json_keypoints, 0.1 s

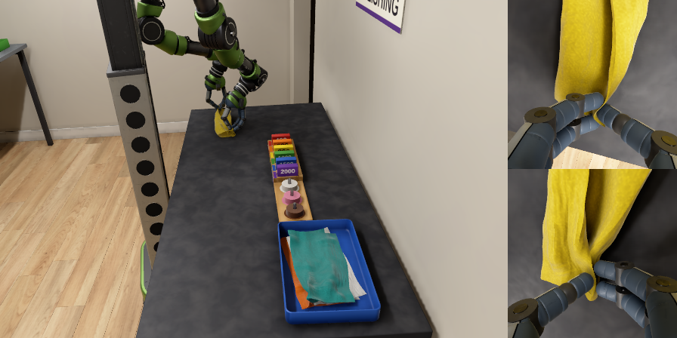R 234 80 27, -25 -8 -96, 91 32 -26, 1, tips 0 -8 141, 12 10 144, -12 10 144. L 218 276 47, 10 0 -99, -99 5 -10, 0, tips 0 13 142, 12 2 144, -12 1 143. Base. Camera 2 -1469 737, 17 85 -50, 97 -23 -5
{"right": {"points": [263.9, 89.1, 142.7, 224.4, 76.2, 29.6, 243.4, 82.9, 24.2], "thumb": [0.0, -7.5, 141.2], "index": [11.5, 10.4, 144.0], "middle": [-11.5, 10.4, 144.0]}, "left": {"points": [205.6, 276.5, 166.3, 208.0, 276.6, 45.9, 227.8, 275.6, 48.0], "thumb": [0.0, 12.5, 142.4], "index": [11.5, 2.1, 144.4], "middle": [-11.5, 1.1, 142.9]}, "base": [0.0, 0.0, 0.000]}

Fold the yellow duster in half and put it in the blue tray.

{"right": {"points": [263.6, 88.8, 142.8, 221.3, 74.9, 30.6, 245.9, 83.5, 23.5], "thumb": [0.0, -11.9, 144.1], "index": [11.5, 12.8, 145.5], "middle": [-11.5, 12.8, 145.5]}, "left": {"points": [205.5, 276.4, 166.3, 208.0, 276.6, 45.9, 227.9, 275.6, 48.0], "thumb": [0.0, -8.1, 131.1], "index": [11.5, 19.7, 133.5], "middle": [-11.5, 14.3, 135.7]}}
